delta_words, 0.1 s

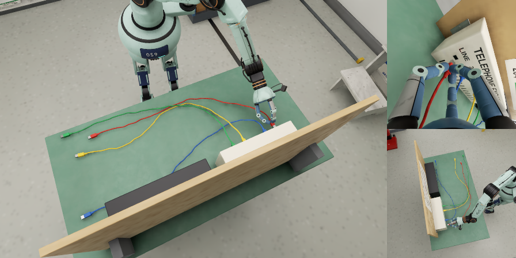R 383 933 479, 36 44 -82, -71 -44 -55, 5, tips 0 -14 146, 3 1 145, -11 8 146. Base. Camera 1018, 4 91 42, 100 -4 0

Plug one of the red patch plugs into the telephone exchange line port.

R right 5 up 1 near 9 cw 1 tipright 1 close 5t500511494i495497497m511488492
